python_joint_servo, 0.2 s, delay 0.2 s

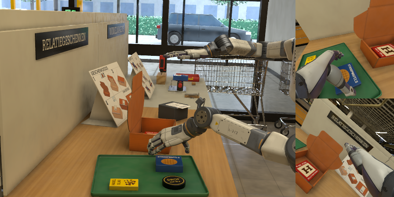R joints 69 65 -68 124 39 -47 51, 579 -186 293, 44 18 -88, 81 33 48, 29, tips 56 104 74, 27 144 97, 4 153 102, -18 145 98, -40 123 85. L joints 8 46 -22 113 33 -50 59, 540 228 70, 18 -49 -86, -97 -24 -7, 96, tips 15 18 120, 21 -112 120, 4 -113 122, -12 -113 118, -27 -106 101. Torso joints 746. Base. Camera 280 1493 538, 26 -94 -22, -96 -27 3
right.servo_j([1.207, 1.132, -1.186, 2.162, 0.677, -0.813, 0.895])
right.gripper.move(0.029)
right.move_thumb(0.056, 0.104, 0.074)
right.move_index(0.027, 0.144, 0.097)
right.move_middle(0.004, 0.153, 0.102)
right.move_ring(-0.018, 0.145, 0.098)
right.move_little(-0.040, 0.123, 0.085)
left.servo_j([0.139, 0.804, -0.381, 1.972, 0.572, -0.867, 1.037])
left.gripper.move(0.096)
left.move_thumb(0.015, 0.018, 0.120)
left.move_index(0.021, -0.112, 0.120)
left.move_middle(0.004, -0.113, 0.122)
left.move_ring(-0.012, -0.113, 0.118)
left.move_little(-0.027, -0.106, 0.101)
torso.move(0.746)
base.move(0.000, 0.000, 0.000)

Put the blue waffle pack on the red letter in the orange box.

right.servo_j([1.208, 1.132, -1.186, 2.161, 0.678, -0.813, 0.894])
right.gripper.move(0.030)
right.move_thumb(0.056, 0.105, 0.074)
right.move_ring(-0.018, 0.145, 0.097)
left.servo_j([0.133, 0.797, -0.385, 1.961, 0.562, -0.857, 1.034])
left.move_thumb(0.015, 0.017, 0.120)
left.move_index(0.021, -0.112, 0.121)
left.move_ring(-0.012, -0.112, 0.118)
left.move_little(-0.028, -0.108, 0.099)
